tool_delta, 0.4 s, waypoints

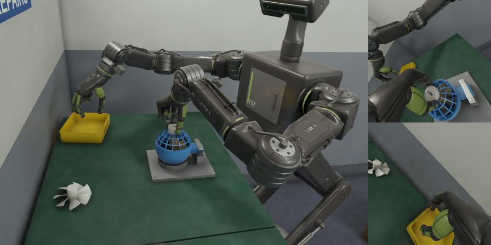R -298 450 929, 0 100 1, -89 1 -45, 44, tips 15 18 124, 23 76 125, 6 76 125, -10 40 66, -22 39 59. L -3 435 821, 0 100 -1, 44 -1 -90, 33, tips 15 -23 124, 24 -71 125, 6 -72 125, -10 -41 58, -21 -40 53. Camera 1381, 3 45 89, 100 -6 0

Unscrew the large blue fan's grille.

R500500500500500500501t500500500i500500500m500500500r500500500l500500500 L500499500500501407485t504474492i498512497m499511497r499499498l500499498
